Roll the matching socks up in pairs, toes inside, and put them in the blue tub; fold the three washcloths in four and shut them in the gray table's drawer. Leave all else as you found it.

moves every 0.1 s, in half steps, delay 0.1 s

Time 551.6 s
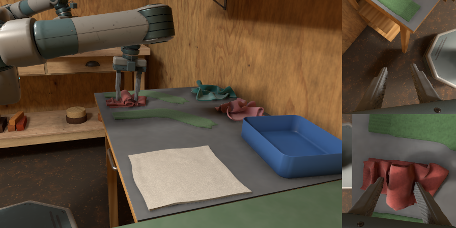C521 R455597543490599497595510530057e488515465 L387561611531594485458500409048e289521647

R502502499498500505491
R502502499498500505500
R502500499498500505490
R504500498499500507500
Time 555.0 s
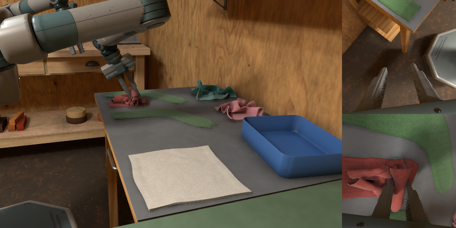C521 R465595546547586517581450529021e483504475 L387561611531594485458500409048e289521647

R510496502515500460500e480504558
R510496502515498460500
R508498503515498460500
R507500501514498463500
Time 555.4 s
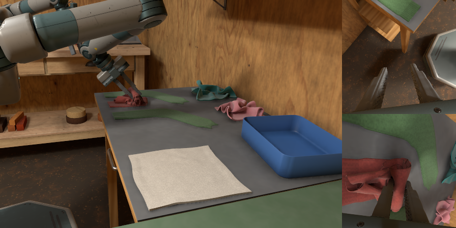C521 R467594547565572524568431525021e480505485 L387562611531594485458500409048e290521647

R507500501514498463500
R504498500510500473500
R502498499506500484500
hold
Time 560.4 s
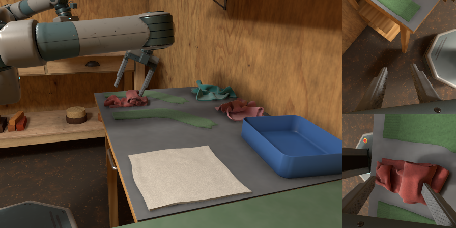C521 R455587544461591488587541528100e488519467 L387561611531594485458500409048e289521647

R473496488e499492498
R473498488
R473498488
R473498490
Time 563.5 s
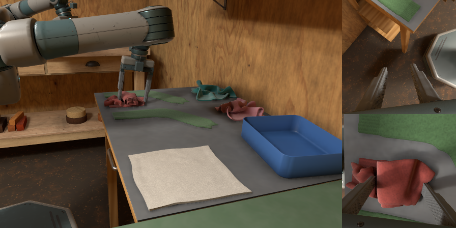C521 R461598546484599495594516530091e488516467 L387561611531594485458500409048e289521647

R509500500498500505490
R510498502
R510500502500500504492
R512498501500500504500
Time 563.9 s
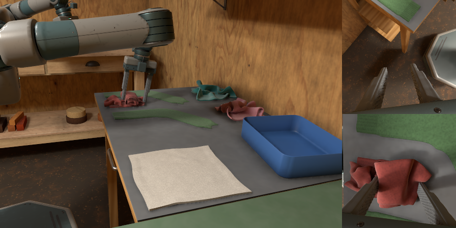C521 R463598546482598494593519530073e488517467 L387562611531594485458500409048e289521647

R512498501498500505490
R514498502
R515498504498500505492
R517498503
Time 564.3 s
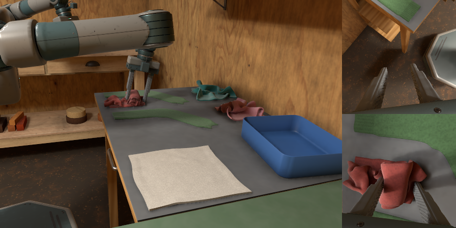C521 R465598547479598493593522530055e488518468 L387561611531594485458500409048e289521647

R517498503500500504500
hold
hold
hold
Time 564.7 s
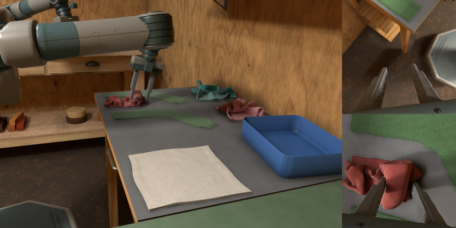C521 R467598548477597493592524530055e488519468 L387561611531594485458500409048e289521647

hold
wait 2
R498494496505500487500
R497488497508500474495
R497486497509500472500
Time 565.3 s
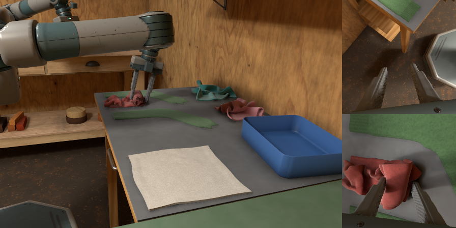C521 R467597548482598495594519530050e488517467 L388562611531594485458500409048e289521647

R497488499508500479491
R499494498502500490500
R501498497500500500490
R499498498498500505490
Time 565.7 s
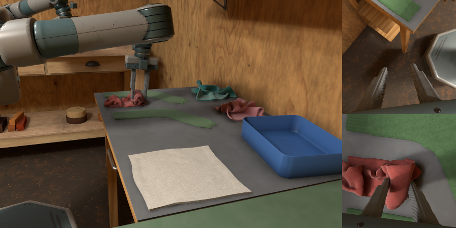C521 R467596548491600497595510530031e488514467 L387561611531594485458500409048e289521647

R498498496499500507492
R497498497499500507500
R496500495498500505491
R497500497498500505500
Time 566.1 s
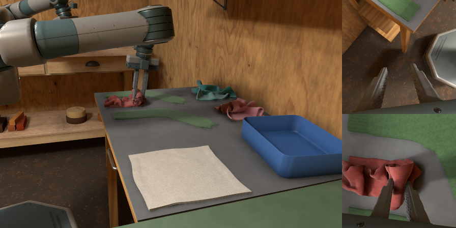C521 R467596548487599496594514530016e488515467 L387561611531594485458500409048e289521647

R497500497498500505500
hold
hold
hold
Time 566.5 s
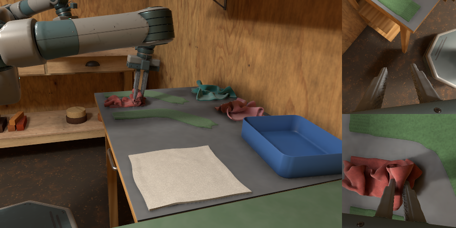C521 R467596548485599495594516530016e488516467 L387561611531594485458500409048e289521647

R497476497502500495500
R493452494504500489500
R489432494505500482500
R486426493507500477500
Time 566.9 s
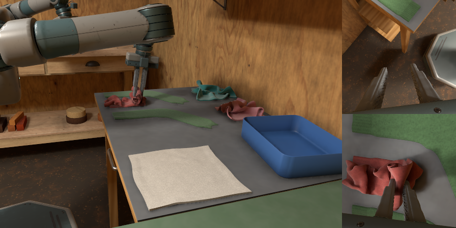C521 R466591547489599497595511530016e487512466 L388562611531594485458500409048e289521647

R483428492511500471500
R483430492513500465500e481422493
R478432490513500461500
R474432488514500458500
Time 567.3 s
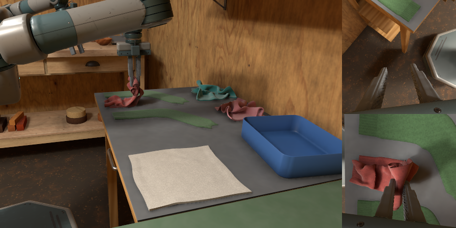C521 R463579547508600503595492530016e485499465 L387561611531594485458500409048e289521647

R468432488513500457500
R467436487512500459500
R475454489509500472500
hold
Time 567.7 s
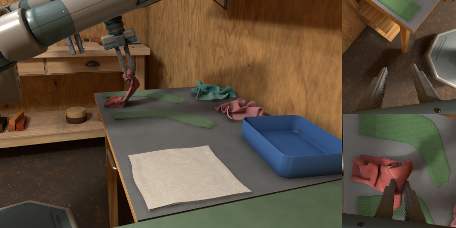C521 R458569545530595510590468529016e479487466 L387561611531594485458500409048e289521647

R496492495502500495500
hold
hold
hold
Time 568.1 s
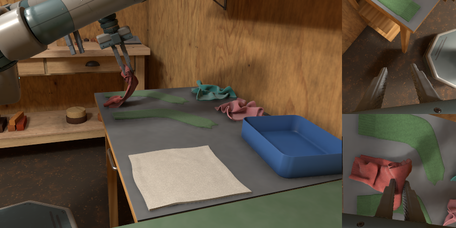C521 R458569545532594510590466529016e479486467 L388562611531594485458500409048e289521647

R522508505504500489500
R545518512507500481500
R562530520508500474500
R567532520509500472500e500516520
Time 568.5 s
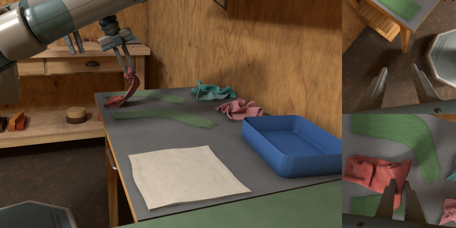C521 R463571547539591513587459528016e479487468 L387561611531594485458500409048e289521647

R562534520511500471500
R559534519511500471500
R557538518511500471500
R557540518510498473500
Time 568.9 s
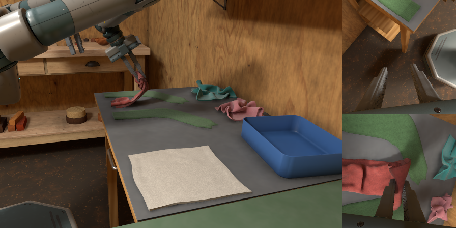C521 R473577550553583517579444525016e480491471 L387561611531594485458500409048e289521647

R554542517510498473500
R551540514508498474500
R543538513508498474500
R538536511509498476500
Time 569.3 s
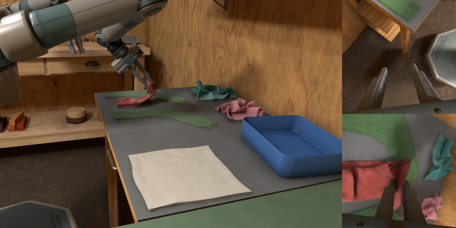C521 R482584553564574521570432523016e481497475 L387561611531594485458500409048e289521647

R530534508510498478500e502534528
R527532505508498479500
R522530505507498481500
R519528502505498482500
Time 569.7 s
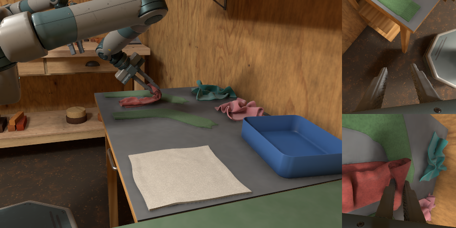C521 R487590555572564525561424521016e481502479 L387561611531594485458500409048e289521647

R514526502505498482500
R510522502506498484500
R504514500506498489500
R502506499
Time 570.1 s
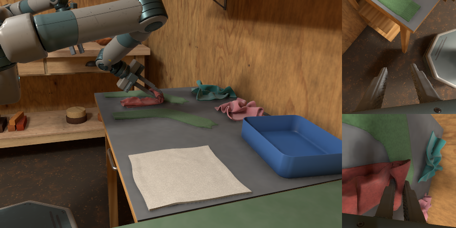C521 R489594555577557527554418519015e481507483 L387562611531594485458500409048e289521647

hold
R501500497
hold
hold
hold
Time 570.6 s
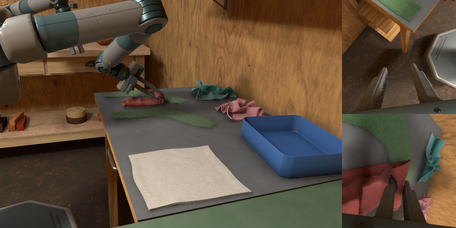C521 R489595555578556528553417519015e481508483 L387561611531594485458500409048e289521647

R498492496498500501513
R497486497499500503527
R494480496498500505500
R491484495498500510512
R490484493494500516500
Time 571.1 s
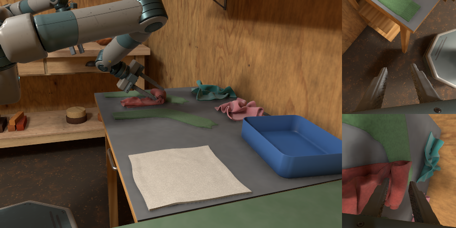C521 R489593555577558527554418519053e481506481 L387561611531594485458500409048e289521647

R488486492491500524511
R485486492488502532500
R482488491487502539511
R481490491486502542500e504472461
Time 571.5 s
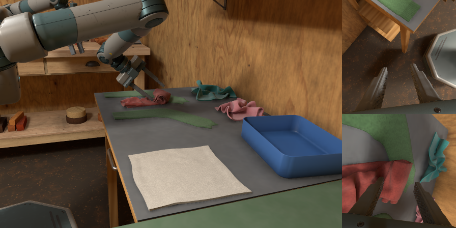C521 R487591554568569524565428523076e482502476 L387561611531594485458500409048e289521647

R481492491487502543506e503476463
R481494493487502543500
R484496494487502543500
R489500494487500543500
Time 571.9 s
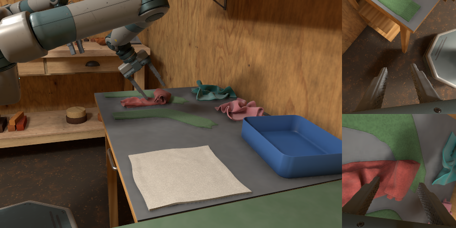C521 R484590553550585517580447527082e483498470 L387562611531594485458500409048e289521647

R491502495486500542506
R494502496486500542500
R497500497486502542500
R499500498487502543500
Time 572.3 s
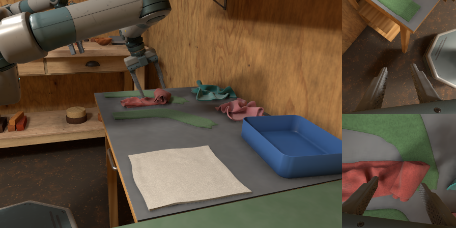C521 R483590553528595509591470530088e484501468 L387561611531594485458500409048e289521647

R499498498487502543506
R502500499487500543500
R502498499486500542500
R502498499486500542500
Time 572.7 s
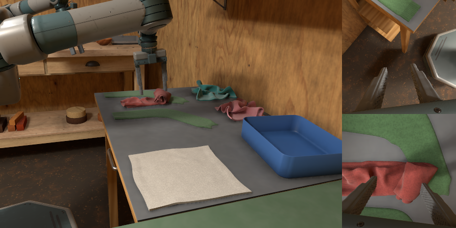C521 R483590553504600501595496531094e486507469 L387561611531594485458500409048e289521647

R502498499488500541500
R502500499488500541500
R504504500486500542504
R507508501486500542500
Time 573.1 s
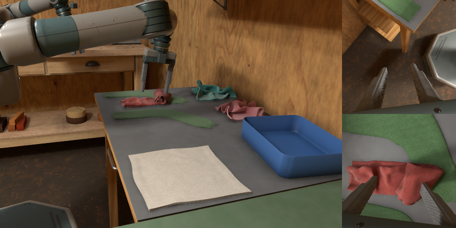C521 R484590553481598494593520530094e486514474 L387561611531594485458500409048e289521647

R507510501488500541500
R504508500491500528500
hold
R498500496498500505500
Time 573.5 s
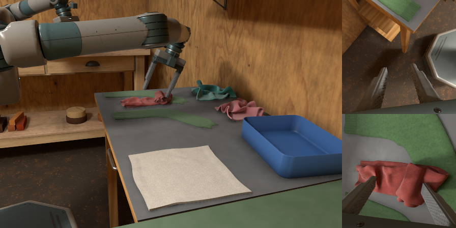C521 R485592554461591487587541528097e484521482 L388562611531594485458500409048e289521647

R498500496
hold
hold
hold
hold
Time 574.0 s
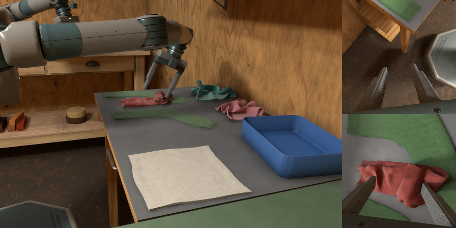C521 R485592554459591487586543528097e484522482 L387561611531594485458500409048e289521647

R499492498501496497500
R497484499501494497500
R495480498501492497500
R489482496501494497500
R481486493e500486496
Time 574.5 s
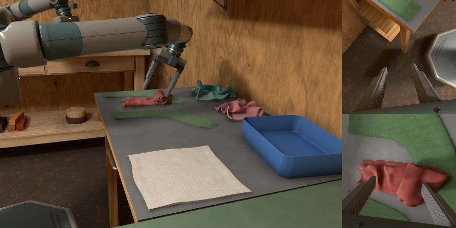C521 R484590554461591486586541530098e484520482 L387562611531594485458500409048e289521647

R475490489e503486492
R472494487500498500500
R470496487
R470496487500496500500
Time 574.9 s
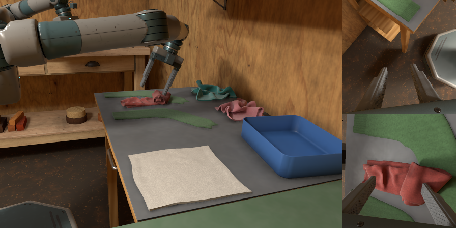C521 R481588553462591486586540532098e484518480 L387561611531594485458500409048e289521647

R473496488
R474496488
R474498488501498502500
R474498488501498502500
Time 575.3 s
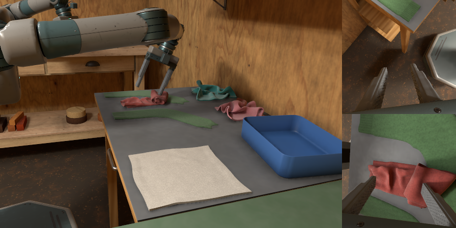C521 R476588551463592485585540533098e485517477 L387561611531594485458500409048e289521647

R473498488
R472498487500498500500
R474496486500498500503
R474498486
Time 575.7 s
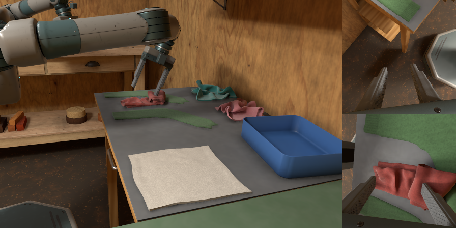C521 R472588550462591485585541534098e486516475 L387561611531594485458500409048e289521647

R476498487500498500500
R482498491
hold
hold
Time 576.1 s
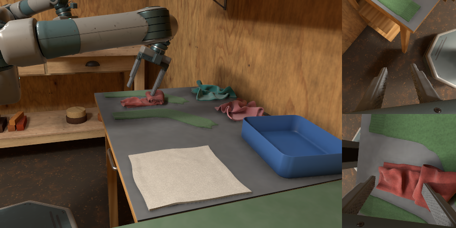C521 R469588548463592484585540535101e486516474 L387561611531594485458500409048e289521647

hold
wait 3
R485502492
R472504487
R466504485
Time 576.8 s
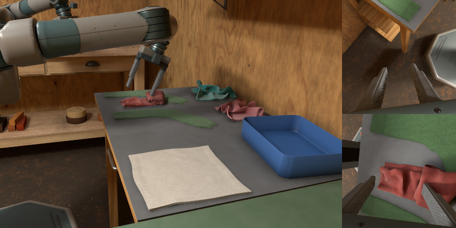C521 R467588548463591484584541535101e486516473 L387562611531594485458500409048e289521647

R474500488
R486486493
R499474498
R518470505
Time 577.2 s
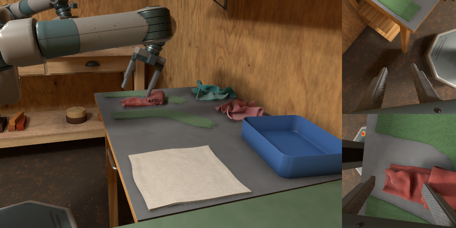C521 R464588546463591484585540535101e486515472 L387561611531594485458500409048e289521647

R538476511
R561486522
R574494527e486506546
R567508526
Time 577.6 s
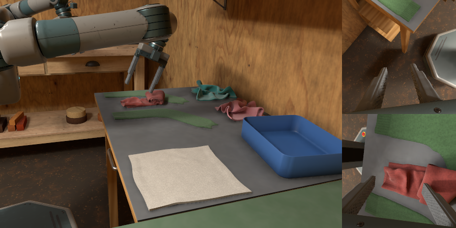C521 R470584549462591484584541535101e485515476 L387561611531594485459500409048e289521647

R551520516
R528524507
R511520499
R491512495
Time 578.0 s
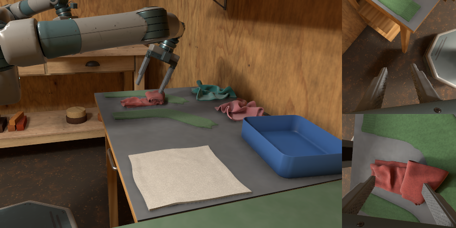C521 R478587552462591484584541535101e484517480 L387562611531594485458500409048e289521647

R478504490
R469500486
R466496485
R466496485501498502500
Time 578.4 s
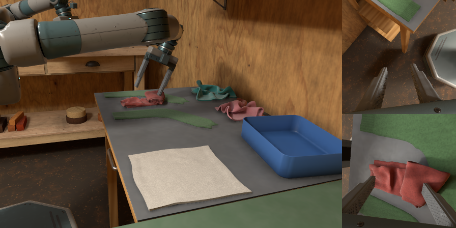C521 R475589551463591484585540535101e485517477 L387561611531594485458500409048e289521647

R466496485
R466498485
R468498484500498500500
R468498484
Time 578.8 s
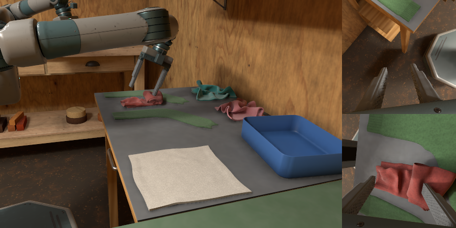C521 R470588549462591484584541536101e486516475 L387561611531594485458500409048e289521647

R468498484500498500500
R468498484
R470498483500498500500
R470498483
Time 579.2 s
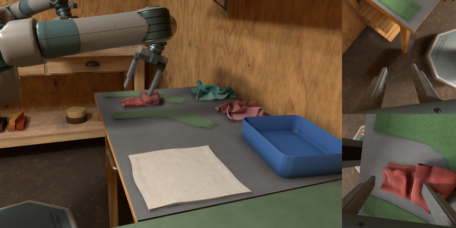C521 R465588546463591484584540537101e486516472 L387561611531594485458500409048e289521647

R470498483501498502500
R469498481501498502500
R472498482
R478498486500498500500
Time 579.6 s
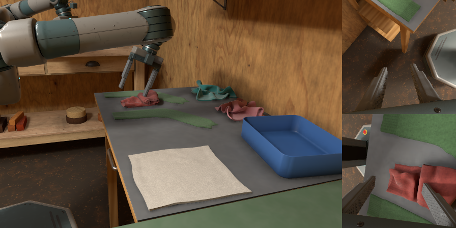C521 R460588544463591483583541538101e487515470 L387561611531594485458500409048e289521647

Re499496503
hold
hold
hold
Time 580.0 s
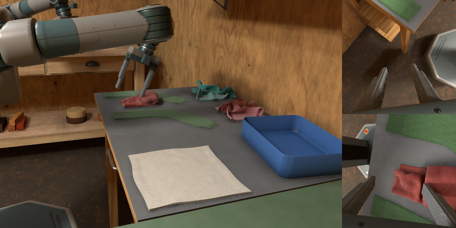C521 R458588543463591483583540538101e487514470 L387561611531594485458500409048e289521647

hold
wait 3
R508484503
R519472507
R541472516
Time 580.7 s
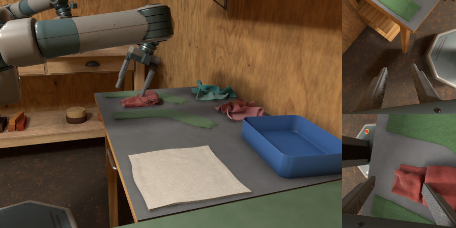C521 R459586544463591483583541538101e487514470 L387561611531594485458500409048e289521647

R559482523500502500500
R578494530
R585500531500502500500
R574508527
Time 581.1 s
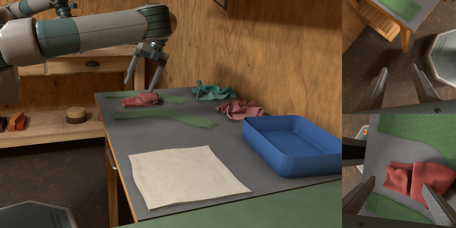C521 R470584548462591483583541537101e486515475 L387562611531594485459500409048e289521647

R555516519
R533528509
R520538504e496520515
R506530499
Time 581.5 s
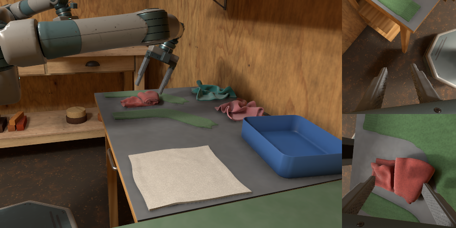C521 R478588551462591483583541537101e485518479 L387561611531594485458500409048e289521647

R496518495
R482502491
R472496487
R466492485
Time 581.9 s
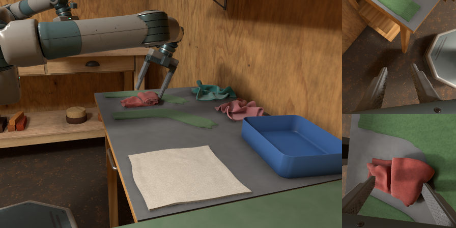C521 R476590550463591483583541537101e485518478 L387561611531594485458500409048e289521647

R466492485
R466494485
R468494484
R468496484
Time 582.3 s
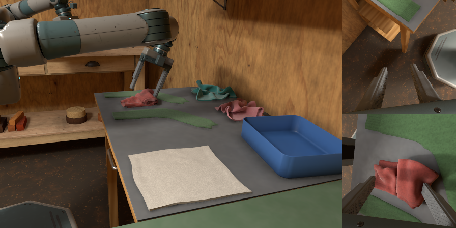C521 R471590548463591483583540537101e486517475 L387561611531594485458500409048e289521647

R471496485
R469496486
R468496484
R468496484
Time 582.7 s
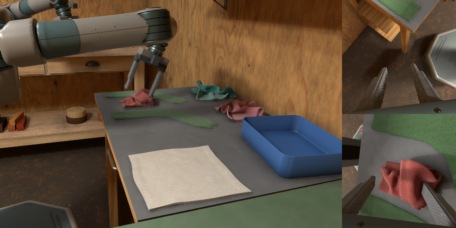C521 R466589546463591484584540537101e486516473 L387561611531594485458500409048e289521647

R470496483
R470496483
R470498483
R470498483
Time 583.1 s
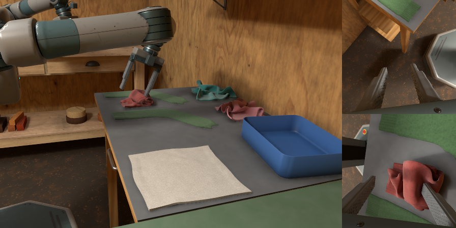C521 R461589544463591484584540537101e487516470 L387561611531594485458500409048e289521647

R470498483500498500500e500492496
R470496483
R471496485
R479498488
